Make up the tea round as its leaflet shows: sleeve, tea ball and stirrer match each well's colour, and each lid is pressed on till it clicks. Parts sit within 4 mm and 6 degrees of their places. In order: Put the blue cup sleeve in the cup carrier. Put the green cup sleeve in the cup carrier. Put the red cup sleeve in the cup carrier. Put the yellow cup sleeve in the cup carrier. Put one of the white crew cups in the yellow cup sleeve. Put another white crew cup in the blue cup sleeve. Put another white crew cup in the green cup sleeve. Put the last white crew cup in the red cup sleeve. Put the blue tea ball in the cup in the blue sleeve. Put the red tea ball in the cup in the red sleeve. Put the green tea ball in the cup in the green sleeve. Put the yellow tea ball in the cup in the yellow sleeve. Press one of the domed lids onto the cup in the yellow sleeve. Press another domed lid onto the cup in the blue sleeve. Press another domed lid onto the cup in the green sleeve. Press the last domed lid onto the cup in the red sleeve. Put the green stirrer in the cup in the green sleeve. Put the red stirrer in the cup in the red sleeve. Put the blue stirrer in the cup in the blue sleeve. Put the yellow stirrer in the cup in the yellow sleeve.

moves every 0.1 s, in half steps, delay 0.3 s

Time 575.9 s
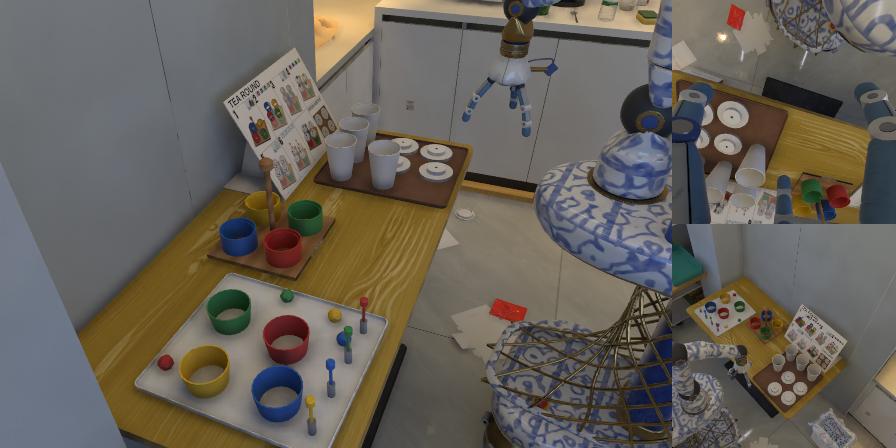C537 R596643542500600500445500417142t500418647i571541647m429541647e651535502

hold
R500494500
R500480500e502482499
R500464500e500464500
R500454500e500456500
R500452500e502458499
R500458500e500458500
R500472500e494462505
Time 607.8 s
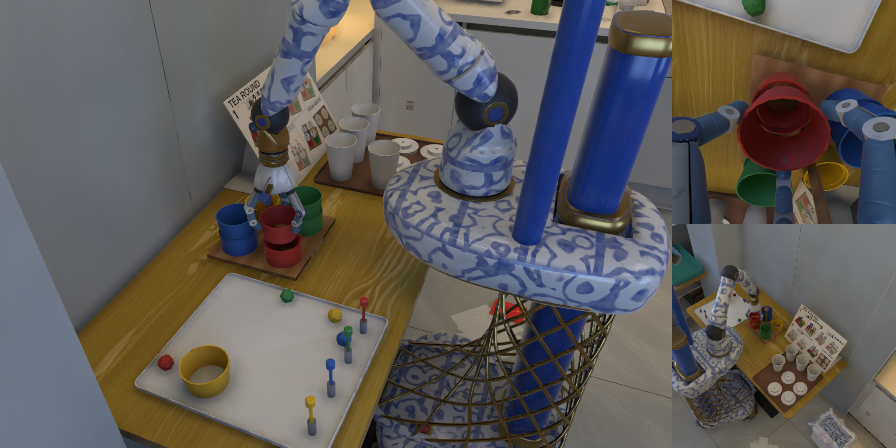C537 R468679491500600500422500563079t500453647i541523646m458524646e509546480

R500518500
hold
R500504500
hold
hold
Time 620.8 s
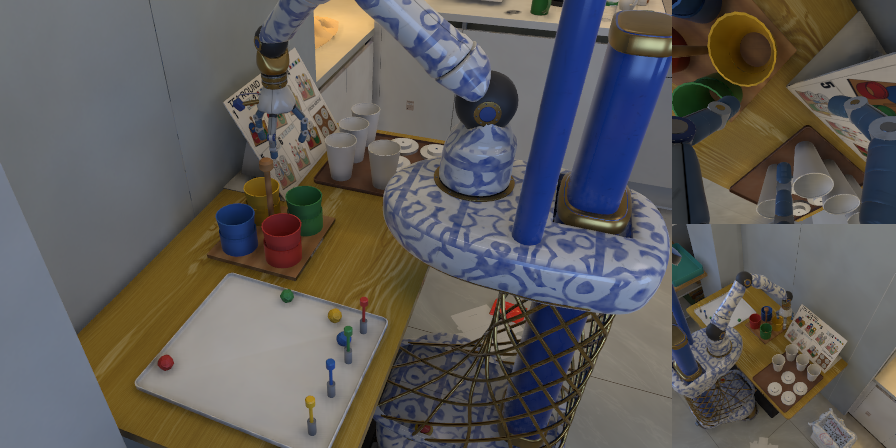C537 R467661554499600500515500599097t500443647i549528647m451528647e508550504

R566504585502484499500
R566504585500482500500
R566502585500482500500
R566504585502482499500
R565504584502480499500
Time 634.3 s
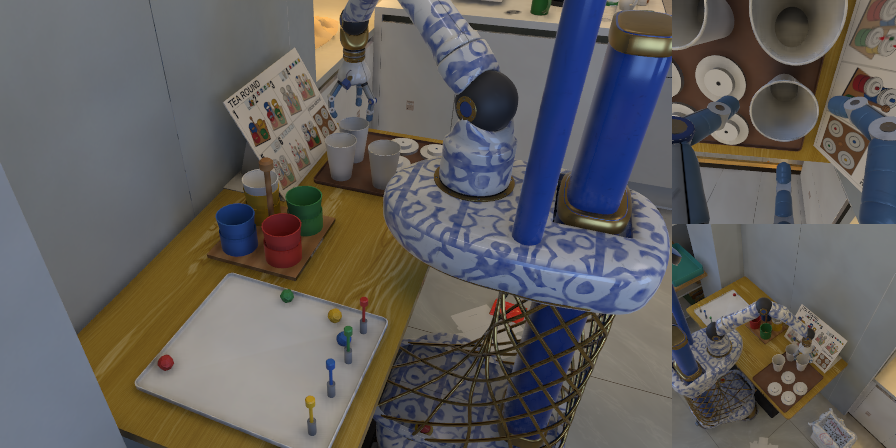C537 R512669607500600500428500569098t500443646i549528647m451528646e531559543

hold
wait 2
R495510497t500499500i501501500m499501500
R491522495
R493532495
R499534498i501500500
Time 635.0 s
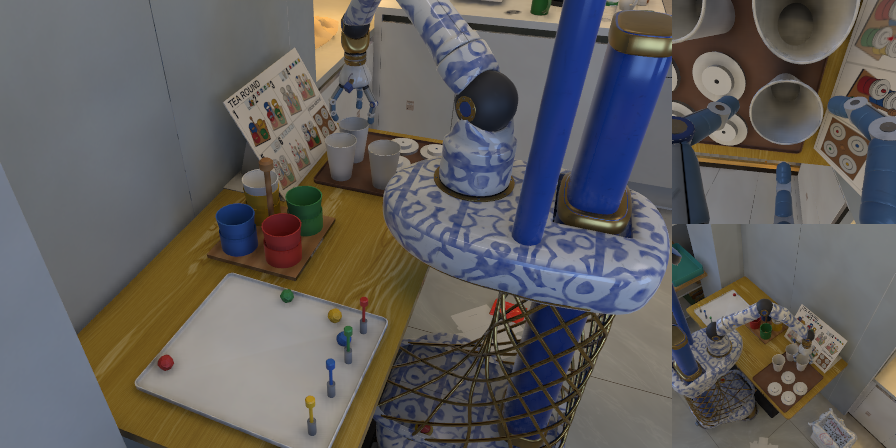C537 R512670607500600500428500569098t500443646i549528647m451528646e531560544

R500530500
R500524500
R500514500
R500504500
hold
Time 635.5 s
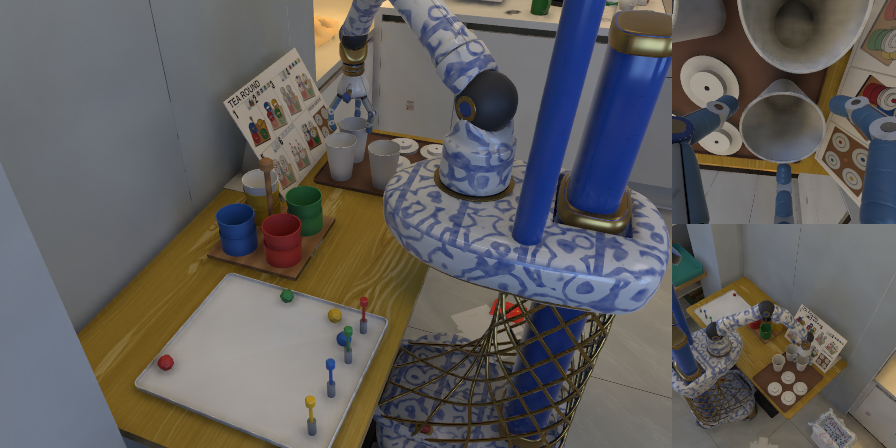C537 R511679606500600499428500569100t500442646i550529647m450529646e530564546

hold
Rt500506500i495497500m505497500
Rt500512500i490495500m510494500
Ri490494500m511494500
Rt500507500i490495500m510495500
Rt500498500i496497500m499500500
Rt500502500i497499500m503498500
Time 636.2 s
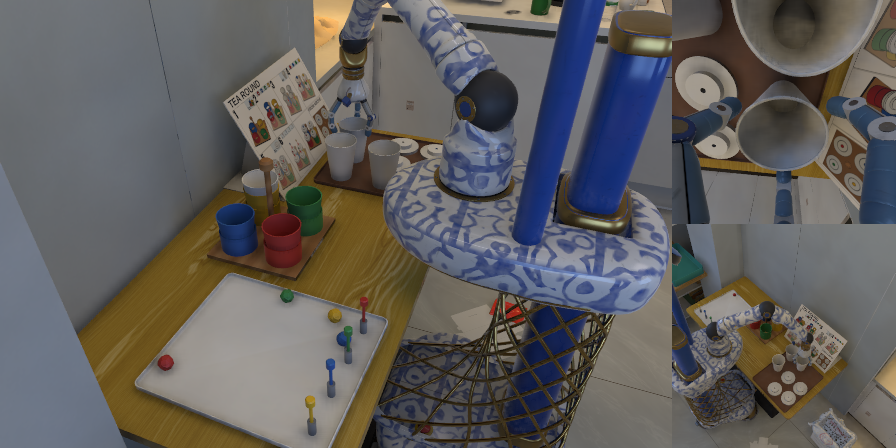C537 R511680606500600500428500569085t500450646i544525647m456525646e529565547

R500490500t500503500
R500472500i498499500m504498500
R502452499
R502436499500498500500m504497500
R500420500
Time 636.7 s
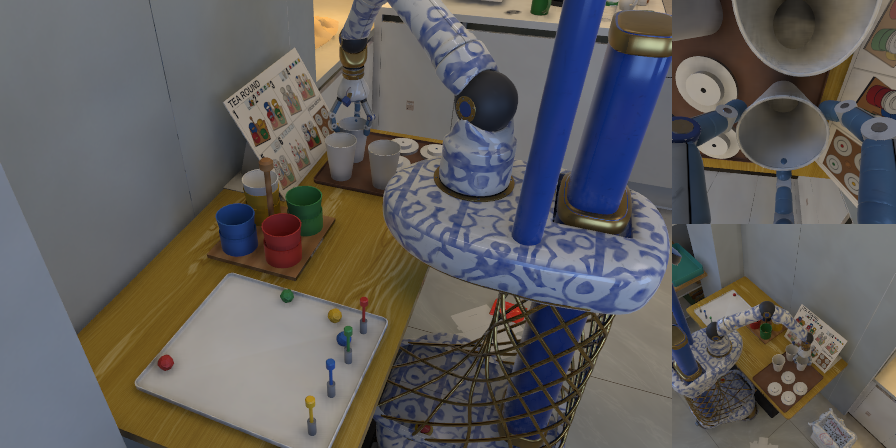C537 R511678606500600500428500569081t500451647i541524647m457525647e530563546

R499408498
R492400493
R482396484
R464406468500498500500
R447426450
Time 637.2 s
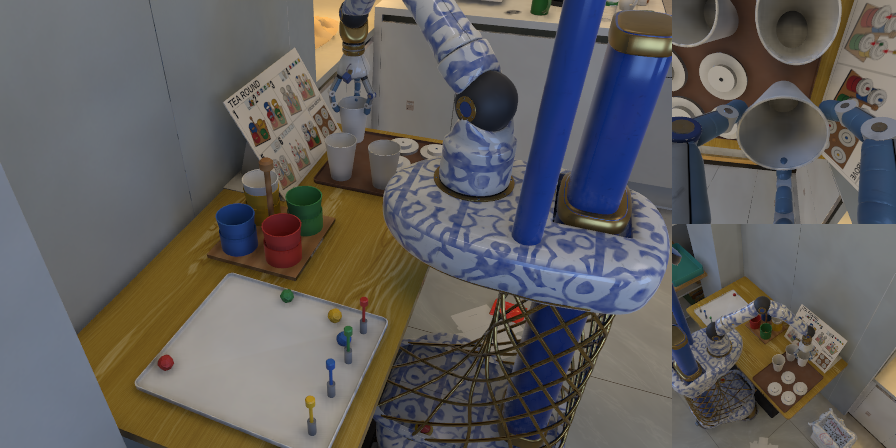C537 R511658605500600500427500568080t500451647i541523647m458524647e533552538

R431448437e479474448
R422464429497498500500
R418474427
R420478429
R418480427500498500500
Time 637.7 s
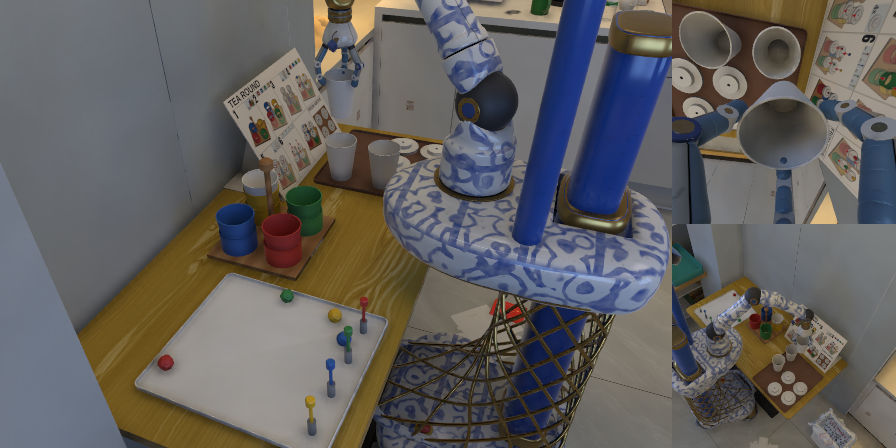C537 R498638593500600501426499568080t500452647i541523647m458524647e531543525

R419480424
R422478422500498500500
R426478421498498501500
R431478417498498501500
R439478411
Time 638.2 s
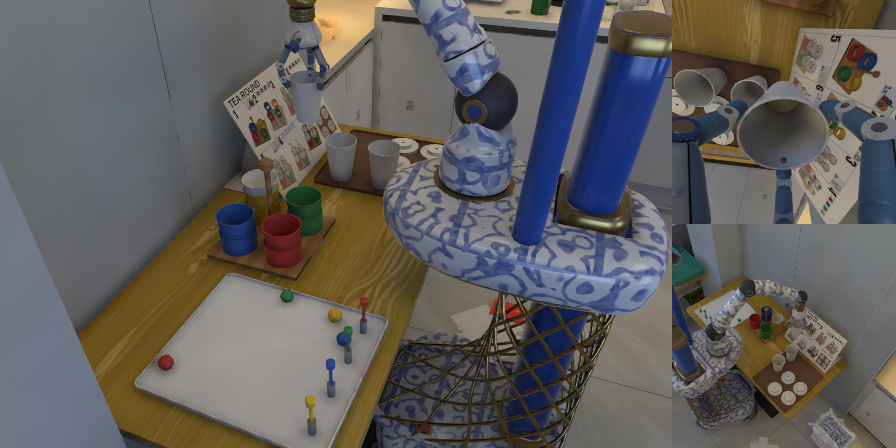C537 R476632573500600501425500566080t500452647i541523647m458524647e525540514

R446478405500498500500
R452478402
R457478399498498501500
R461480398
R461480398498498501500
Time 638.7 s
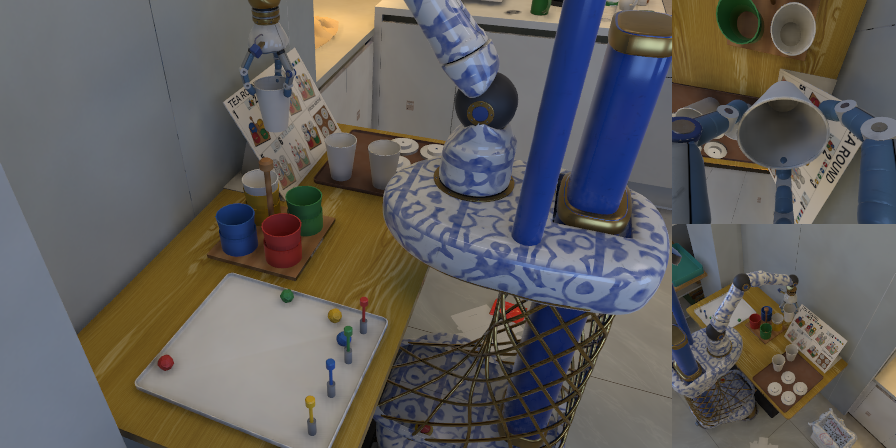C537 R459626549500600501424500565080t500452647i541523647m458524647e522538503

R461478398
R461484398500498500500i498498499m502498499
R461492398
R463518406497498500500
R471556426
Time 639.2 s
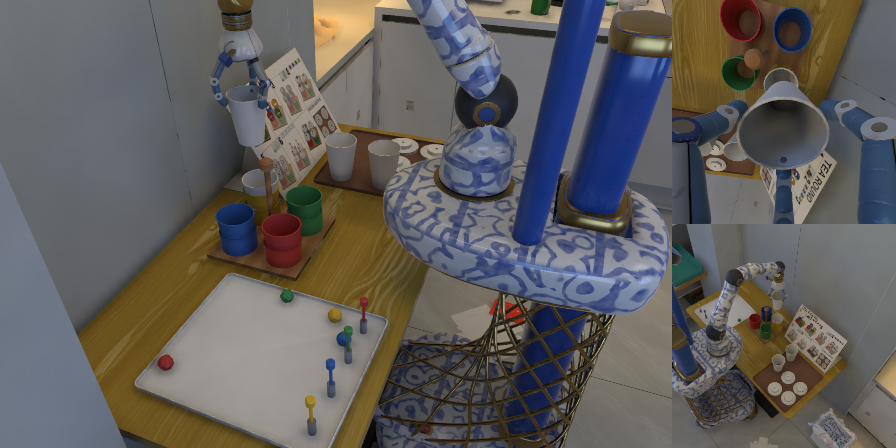C537 R449620521499600501423499564079t500452647i541523647m459524647e522536492

R481582454500498500500
R492592478
R498588494498498501500
R500578500
R501562502
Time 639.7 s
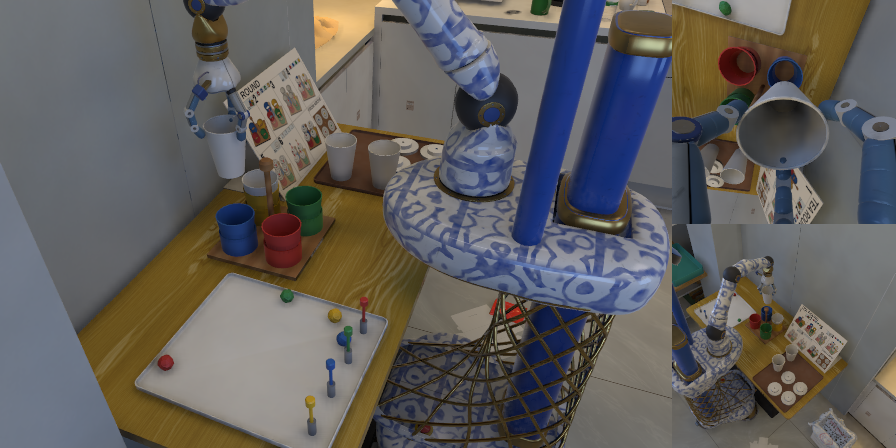C537 R441632502500600501422500563079t500452647i541523646m458523646e515541487

R501548502
R501530502
R500512500
R500502500
Rm502500500
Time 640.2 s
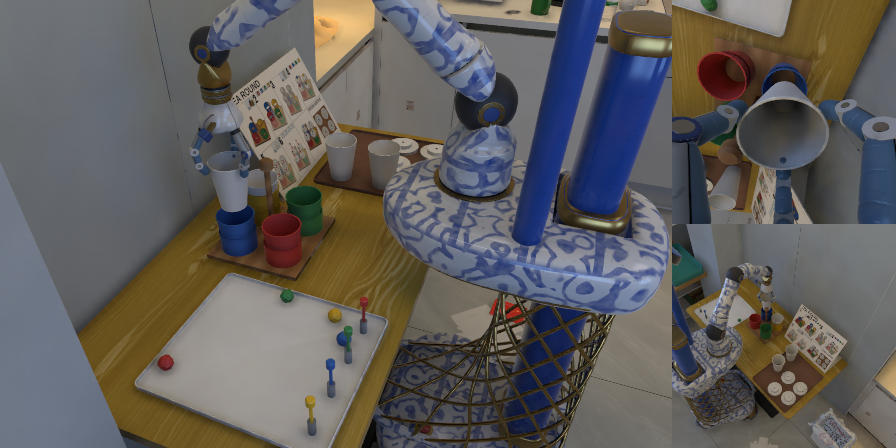C537 R441650501500600500422500563079t500452647i541523646m458523646e510546488

hold
R499504498
R497516497500498497500
R496530498m502499500
R497538500
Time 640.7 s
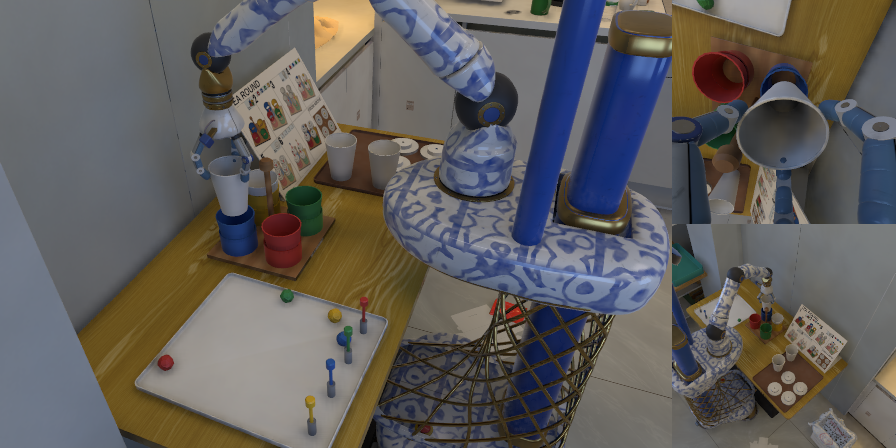C537 R441651501500600500422500563079t500452647i541523646m459524646e509546488

R500546500
R500554500
R500558500
R500556500
R500550500
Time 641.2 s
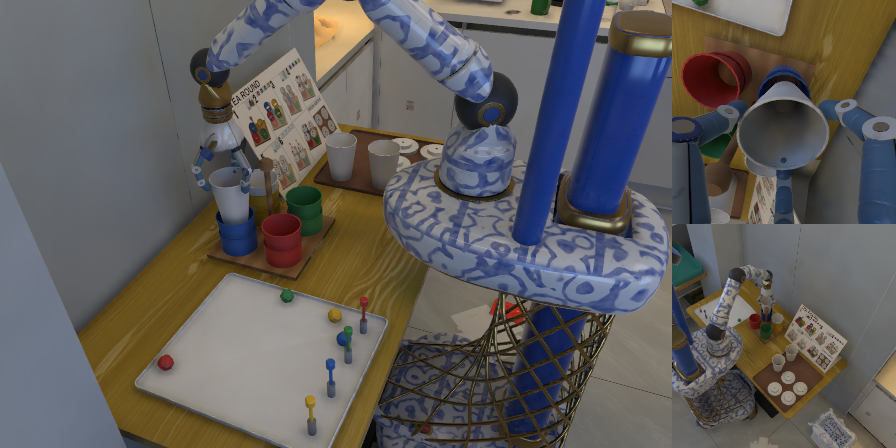C537 R441661501501600500422501562079t500452647i541523646m459524646e504552488

R500544500
R500534500
R501526502
R501518502
hold
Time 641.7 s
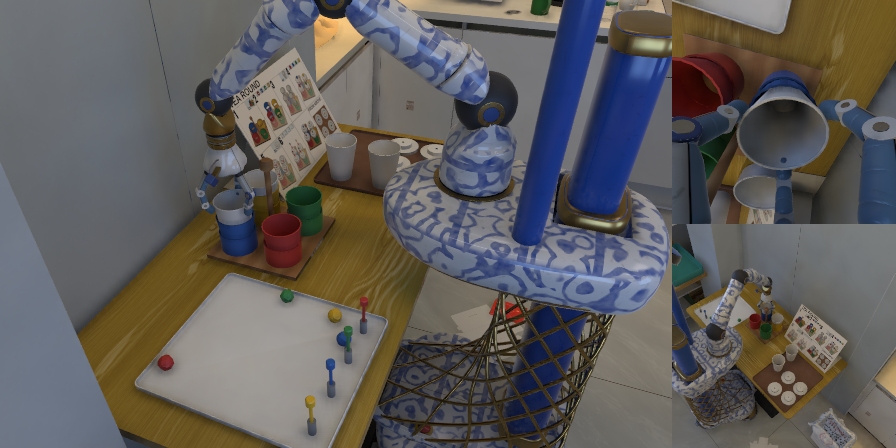C537 R441675501501600500422501562079t500452647i541523646m459524646e499558489

R500502500m502498500
Rt500504499i496499500m504497500
hold
Rt500502500i498499500m502499500
Rt500499501i501500500m500501500
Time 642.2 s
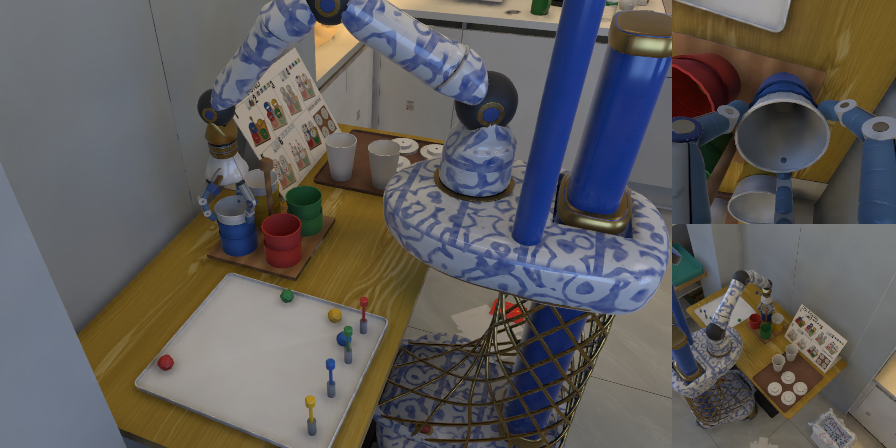C537 R441678501501600500422501562078t500452647i540522646m459524646e498560489

Rt500498501i502500500m499501500
Rt500498500i502501500m498501500
Rt500497500i502501500m497501500
Rt500497500i503502500m497501500
Rt500492500i508505500m493504500
hold
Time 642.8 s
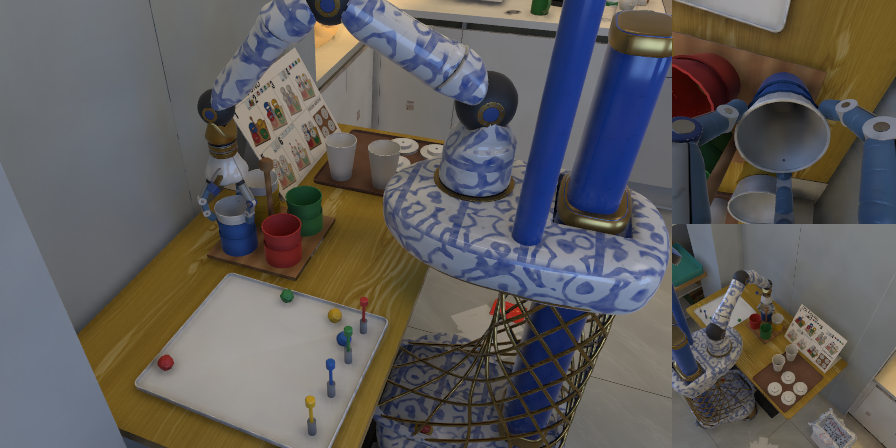C537 R441678501501600500422501562083t500450647i542523646m457525646e498559489

Rt500496499
Ri502502500
R500488500
R500470500
R502452499
R502438499
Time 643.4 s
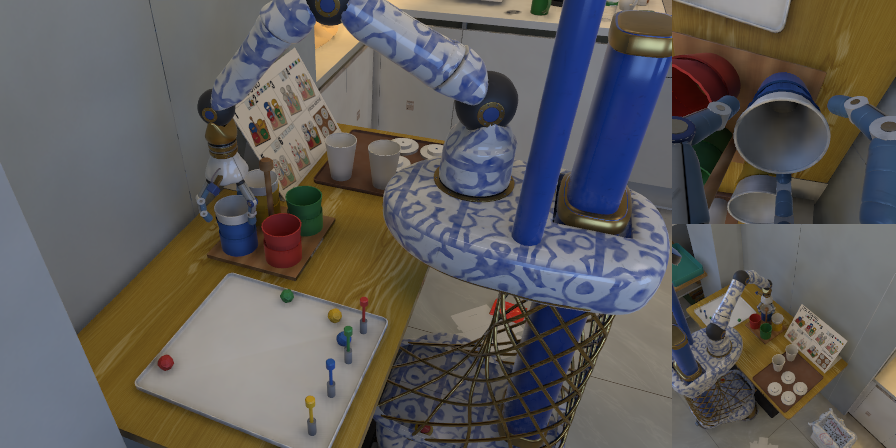C537 R441678501501600500422501562098t500443646i549528646m451528646e498559489

R500422500
R500408500
R505400506
R514398517500498497500
R527414537
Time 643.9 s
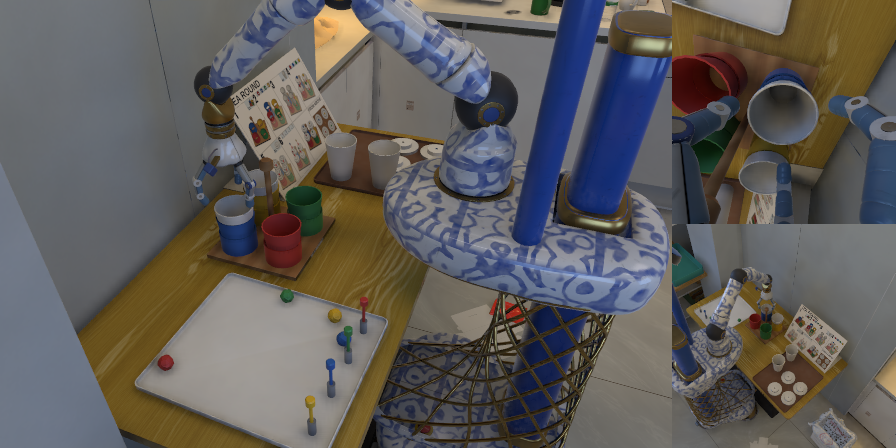C537 R441662501501600500422501562098t500443646i549528646m451529646e506549488

R547444562500498500500
R561478579500496500500
R566506585
R566522588
R566524588499498498500e515494529
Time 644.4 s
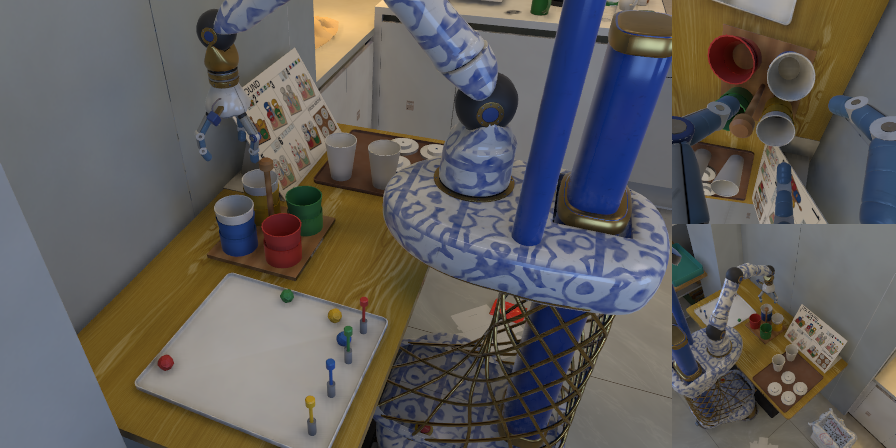C537 R448641511500600500420500561098t500443646i549529646m451529646e518539492

R567524587e514496530
R567524587502498499500
R566524588503498500500
R566524588
R567524587500498500500
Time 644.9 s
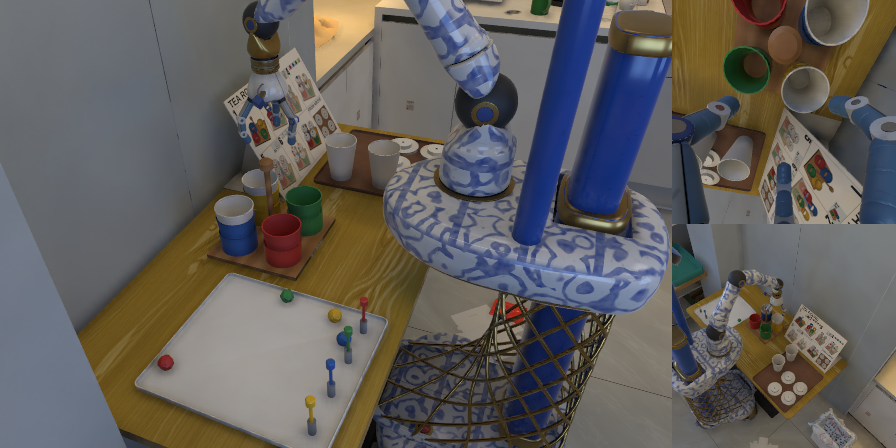C537 R466646535500600499419501559098t500443646i549529646m451529646e523537501

R567524587502496499500
R567524587
R566524585500498500500
R562528584
R559534576
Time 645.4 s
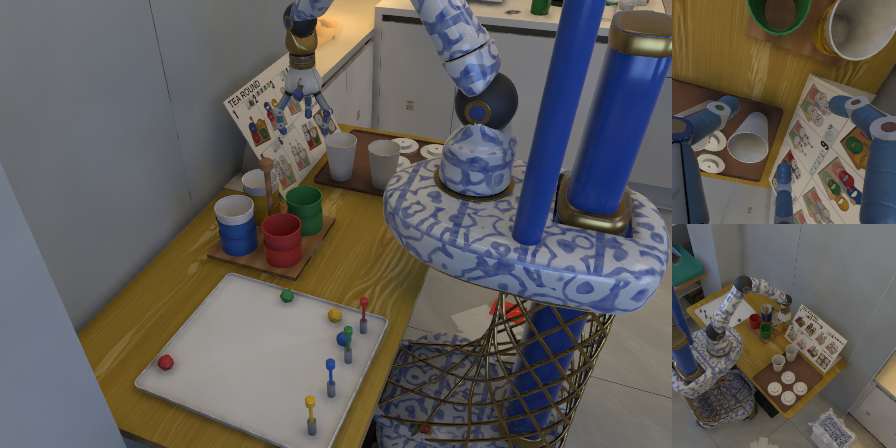C537 R484653558500600500418500557098t500443646i549529646m451529646e527539514

R550538562502498499500
R538544547
R524544532
R512540518
R505530506
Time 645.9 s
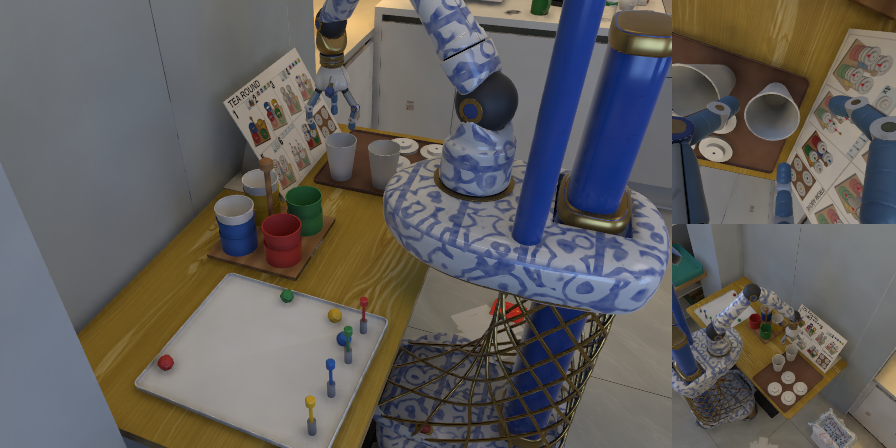C537 R499662578500600499417500555098t500443646i549529646m451529646e529546528

hold
R500502500
hold
hold
R500510497
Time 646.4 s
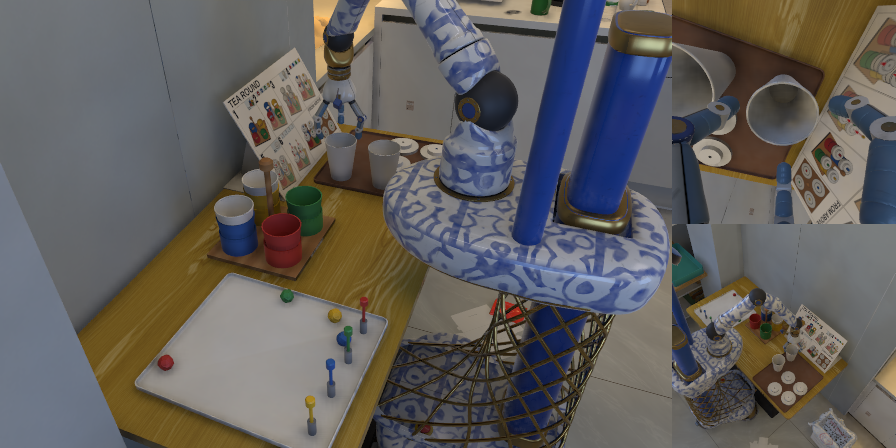C537 R501670582500600500417500555098t500443646i549529646m451529646e528549531

R502524496
R500534497
R500536500
R500530500
R502524499
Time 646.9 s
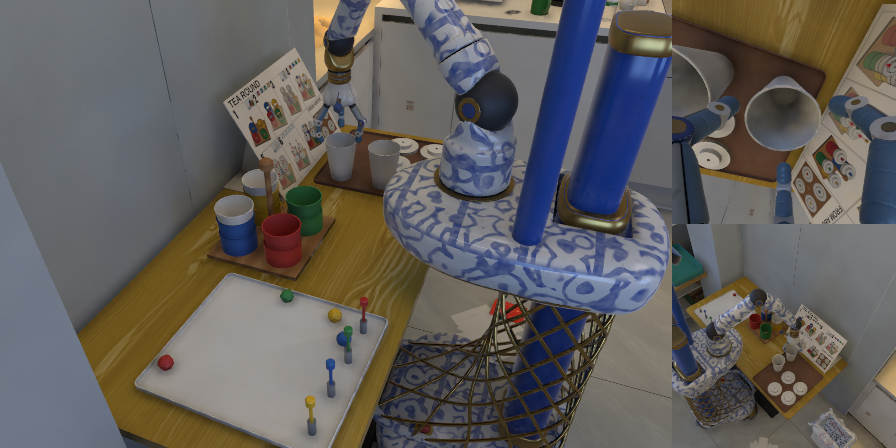C537 R501674581500600500417500556098t500443646i549529646m451529646e527551533

R500512500
R500504500
hold
hold
Rt500506500i495497500m505497500
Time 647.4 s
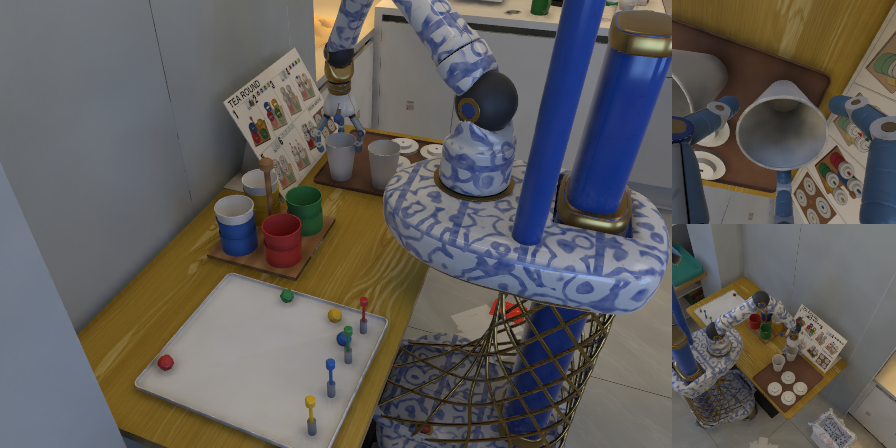C537 R501680581500600500417500556098t500443646i549529646m451529646e525554535

Rt500512500i490494500m510494500
Rt500512500i489494500m511494500
Rt500505500i495497500m505497500
Rt500501500i497498500m503498500
hold
R500490500
R502472499500498500500
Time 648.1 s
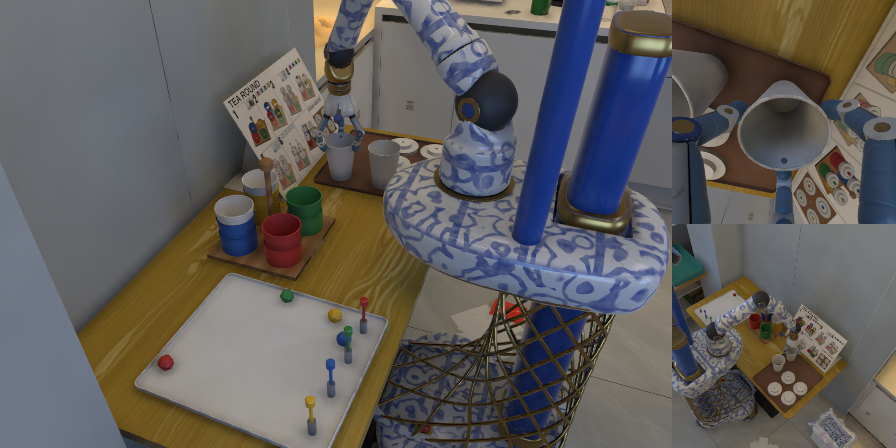C537 R501680581500600500417500556081t500452646i542524647m458524647e525554535

R497456490500496500500
R491444476500492500500
R483440457500488500500
R477442436500484500500
R472446420500480500500
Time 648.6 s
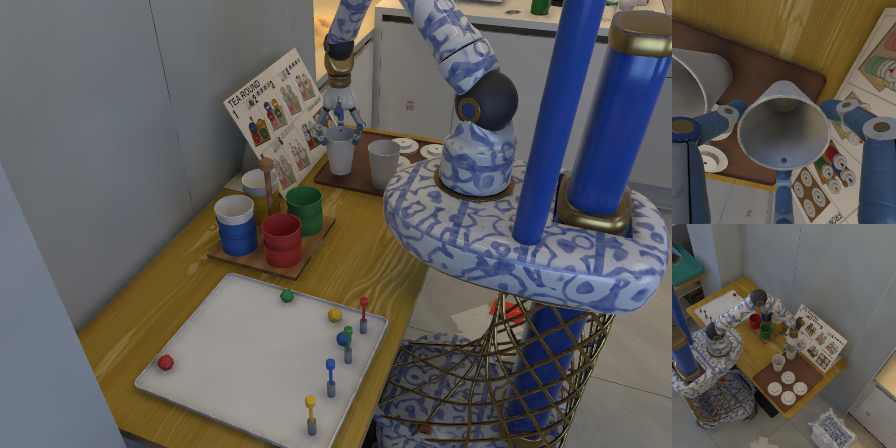C537 R501671579500600500415500553081t500452646i542524647m458524647e528549530

R469448410500478500500
R466452407499476498500
R463456404497476500500
R464460401497476500500
R464464401499476498500
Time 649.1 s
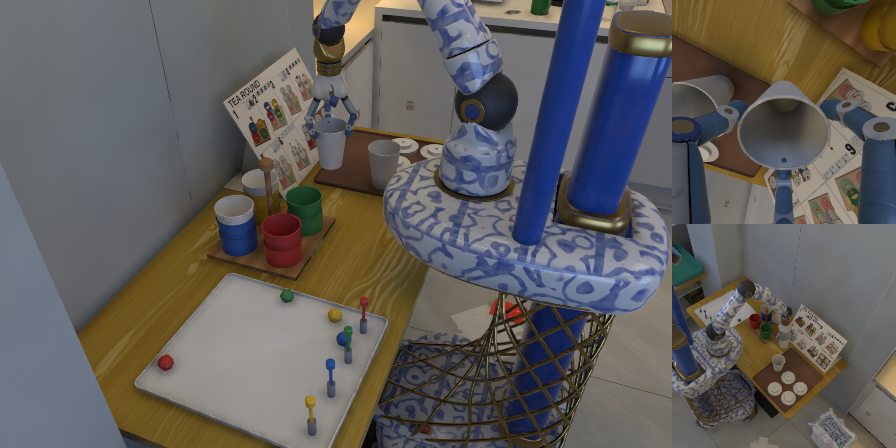C537 R493657558500600501407499536080t500452646i542524647m458524647e532536514

R465470405499478498500
R466476407497480500500
R469486417498482501500
R474498429498486501500
R480510447499490498500
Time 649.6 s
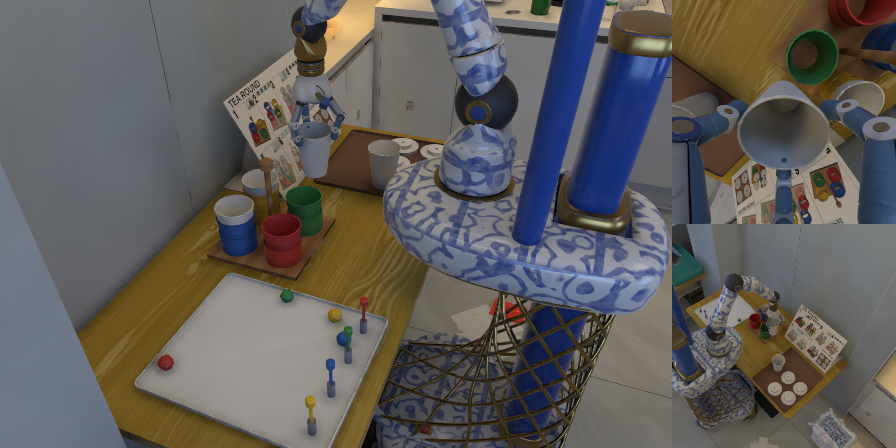C537 R484648532500600501401500516080t500452646i542524647m458524647e536530500

R488522466499492498500
R495522484
R498512494498498501500
hold
hold
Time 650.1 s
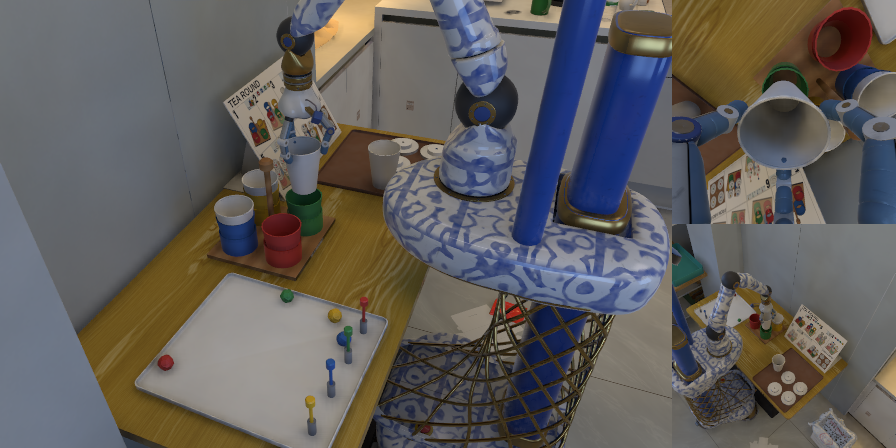C537 R480651519500600501400500506080t500452646i542524647m458524647e533530497

R500512503
R500524503
R500534503i499499500m501498500
R500542503
R500552500
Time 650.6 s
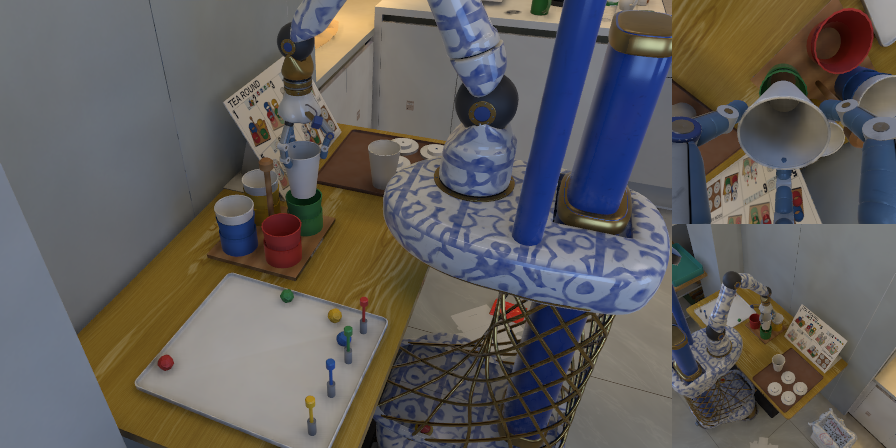C537 R480654519500600500400500506080t500452646i542524647m458524647e531531498

R500556500
R500556500
R500554500
R500546500
R500538500
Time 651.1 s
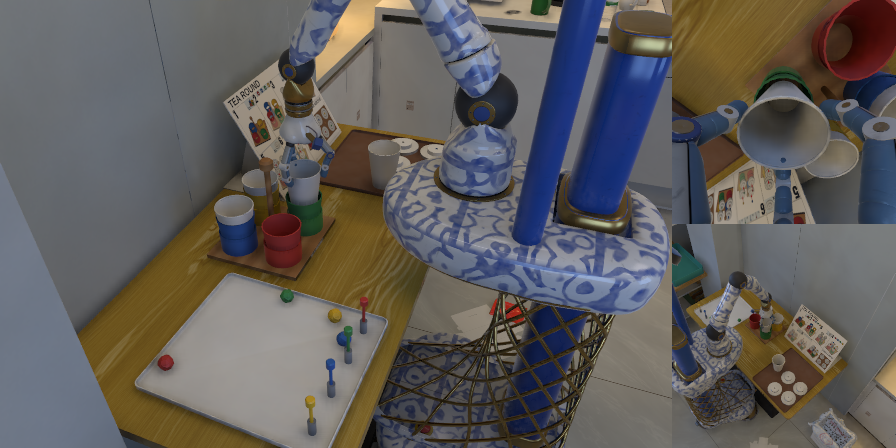C537 R480667519500600500400500506080t500452646i542524647m458523647e522538502

R500530500
R500524500
R500512500
R500504500t500504500i497497500m504498500
hold
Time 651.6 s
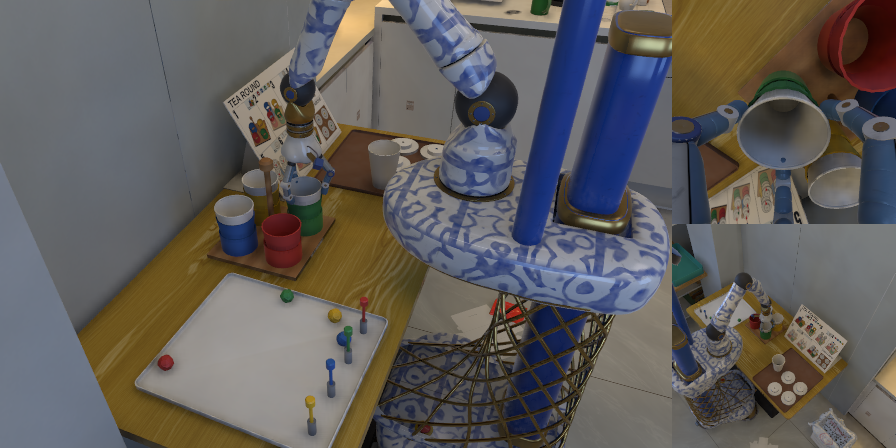C537 R480678519500600500400500506080t500452646i542523647m458523647e516543505

Rm504499500
Rm503499500
Rt500501500i499499500m501500500
Rt500499500i501500500m499500500
Rt500498500i501501500m498500500
Rt500498500i502501500m498501500
Rt500497500i503502500m497502500
Rt500494500i505503500m495503500
Rt500492500i506504500m494504500
Ri505504500
Rm498503500
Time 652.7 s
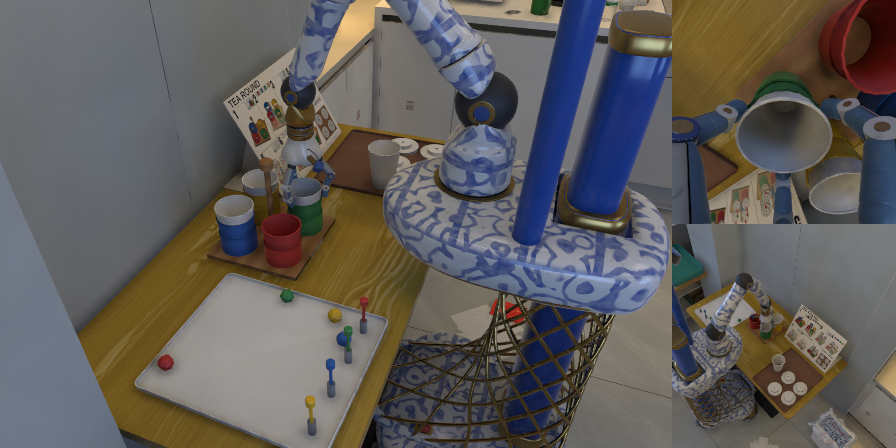C537 R479678519500600500400500506089t500448647i546525647m454525647e516544505

hold
hold
R500496500
R500480500
R504464502
R517456512500504500500
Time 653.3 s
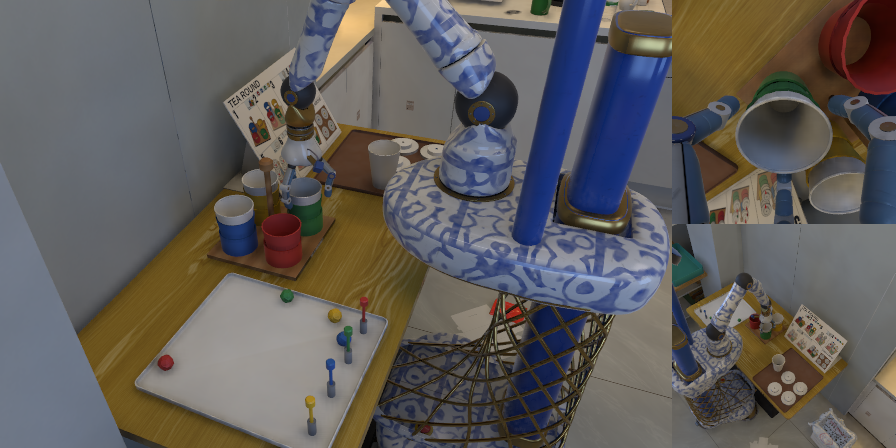C537 R479678519500600500400500506098t500443647i549528647m451528647e516543505

R534458526500510500500
R553468547500516500500
R569478563499520498500
R578486571499524498500
R581492576502528499500
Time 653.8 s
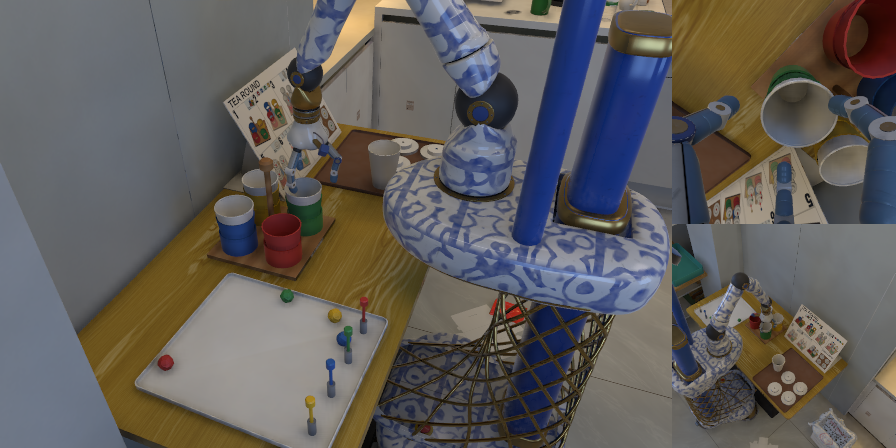C537 R486668525499600500401499513098t500443647i549528647m451528647e525536505

R583494577502528499500
R583496577500530500500
R583498577499530498500
R581498576500528497500
R577502574502526499500
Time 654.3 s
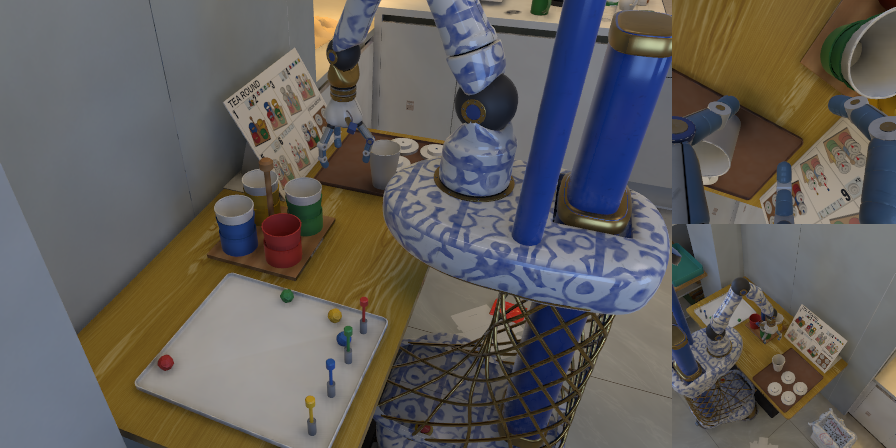C537 R508665545499600500407499537098t500443647i549528647m451528647e537534513

R572504568502524499500
R562506558502520499500
R552510548502514499500
R536516535502510499500
R524518524500508500500
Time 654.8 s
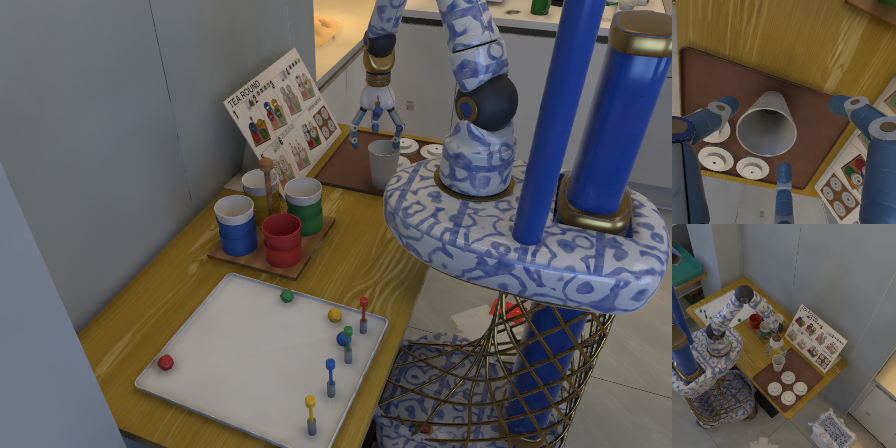C537 R527666564499600500418500558098t500443647i549528647m451528647e544535523

R513512513
hold
hold
hold
R490508500
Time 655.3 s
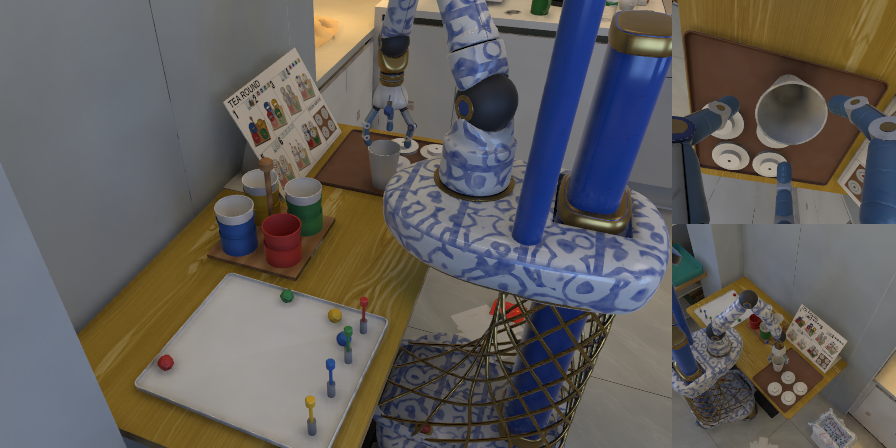C537 R533670570499600500422500562098t500443647i549528647m451528647e546538528

R482520499
R484532500
R493538501
R498536501
R500528500
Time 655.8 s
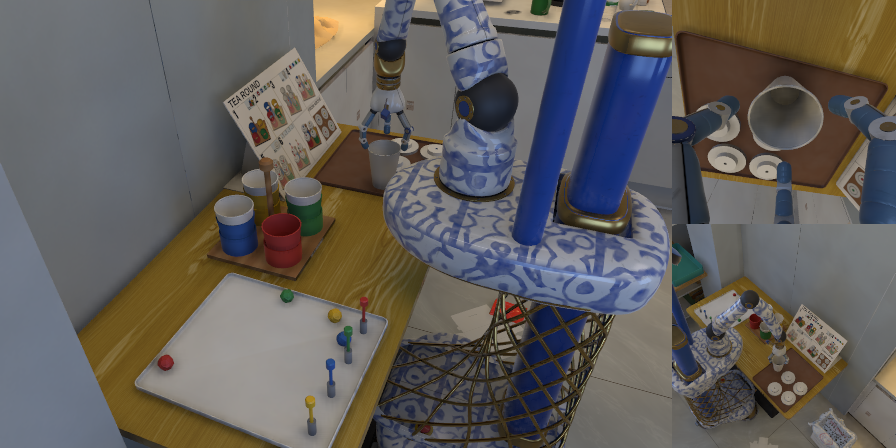C537 R530674570500600500422500562098t500443647i549528647m451528647e543540531

R502514499
hold
hold
hold
Rt500507500i495498500m504497500
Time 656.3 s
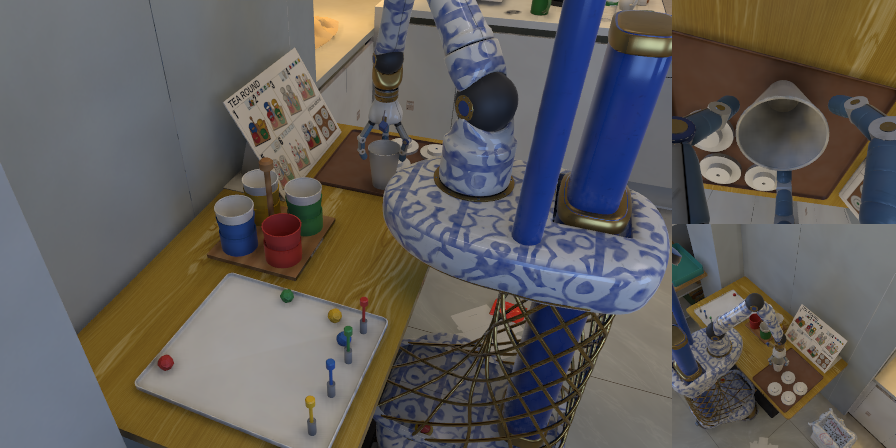C537 R530680570500600500422500562098t500443647i549528647m451528647e542544535

Rt500512500i490495500m509494500
Rt500512500i490494500m510494500
Rt500505500i495497500m505497500
Rt500501500
hold
R500490500
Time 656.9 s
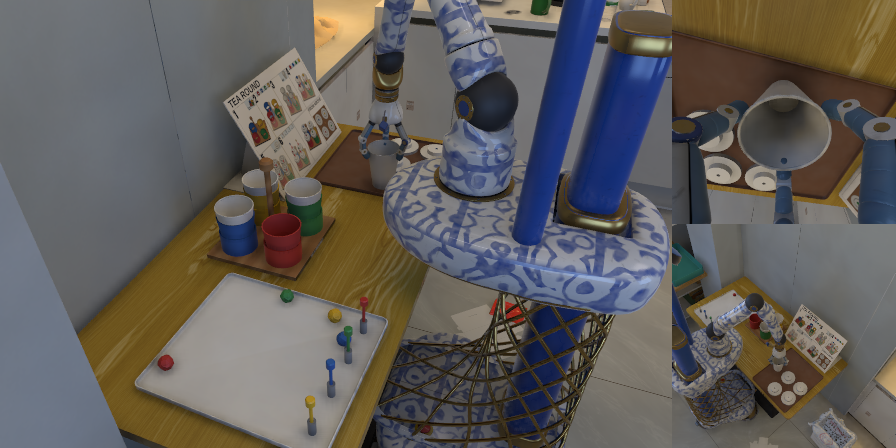C537 R530679570499600500422500562081t500453647i542525647m458524647e542544535

R499472498
R496454495
R496440488
R490430475
R482428455
R473432434
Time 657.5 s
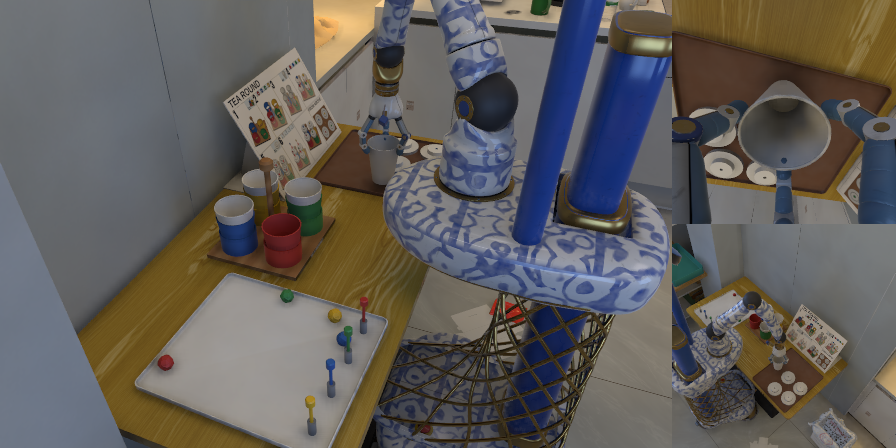C537 R530670569499600500422499562081t500452647i542525647m458524647e544538528

R468442418
R462454408
R458466403
R454472401
R449474402
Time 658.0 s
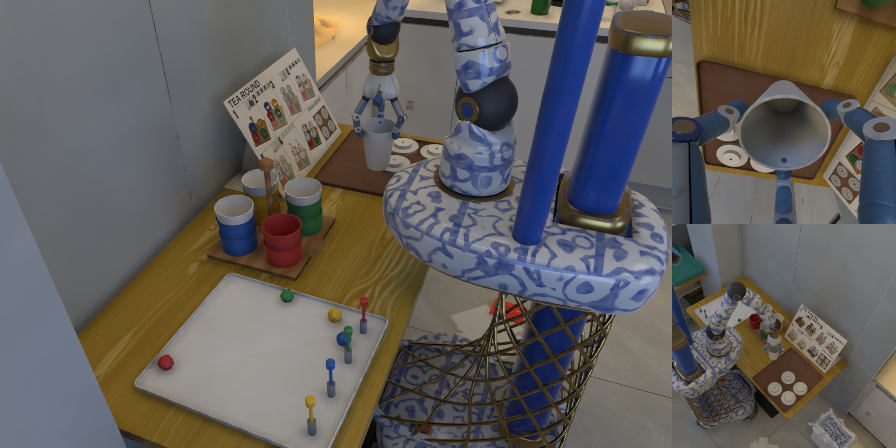C537 R524655553500600501422499562081t500452647i542525647m458524647e549527507

R445474406
R439474411
R431474414
R426474418
R420474423
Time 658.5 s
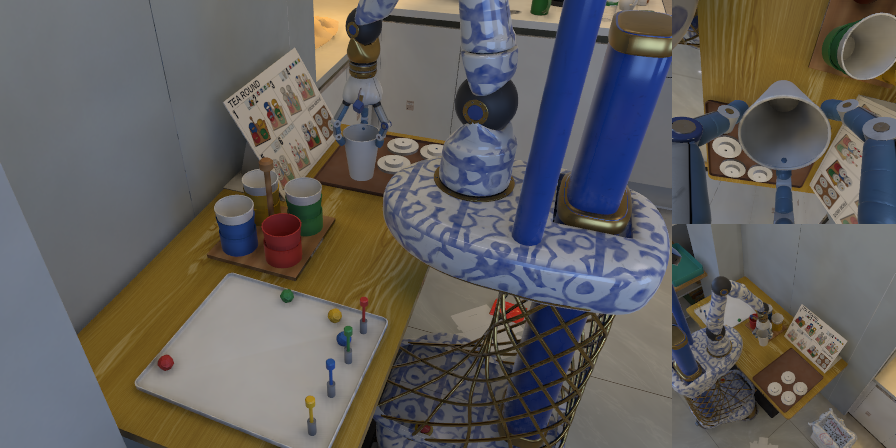C537 R511647528500600501422499562081t500452647i542525647m458524647e554523493

R417474428t500503499i496497499m504497499
R412478432
R409484435
R411496438t500503500i497498500m503498500
R418512443
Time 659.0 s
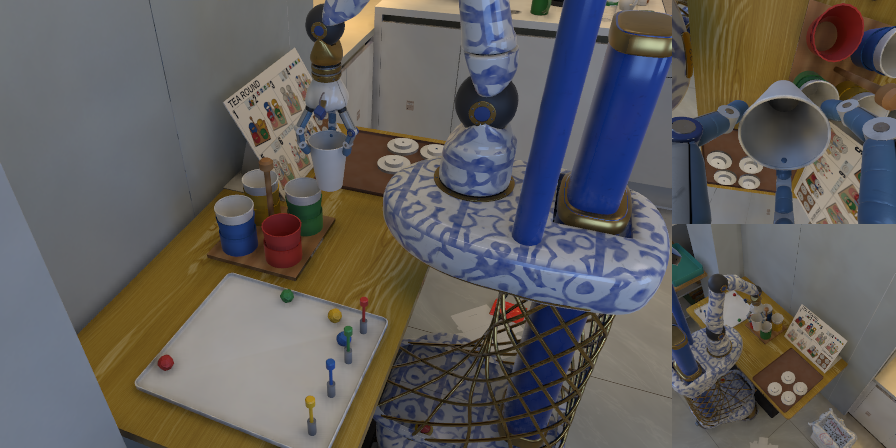C537 R491640507501600501422500562080t500453647i542524647m458524647e548524490

R434530453
R454544468
R473550483
R487546493
R495532497
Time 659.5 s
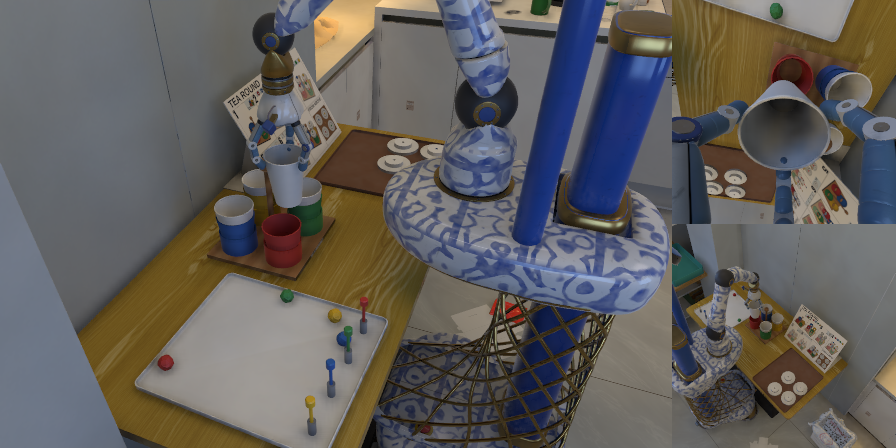C537 R470643492501600501422500562079t500453647i542524647m458523647e532530489

hold
hold
hold
R501512504
R502524506
